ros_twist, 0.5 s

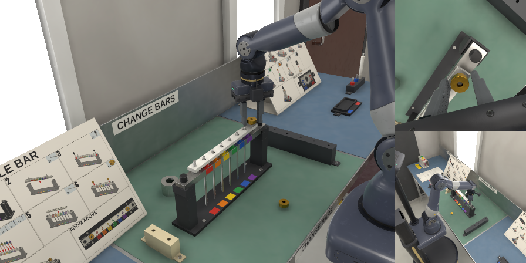R 482 -27 185, 0 0 -100, -61 -79 0, 37. Base. Camera -71 863 712, 58 -67 -47, -77 -63 -6

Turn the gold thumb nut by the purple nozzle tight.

twist: {linear: {x: -0.001, y: 0.001, z: 0.000}, angular: {x: 0.00, y: -0.01, z: -0.02}}
gripper: {position: 0.000}
cmd_vel: {linear: {x: 0.000, y: 0.000}, angular: {z: 0.000}}
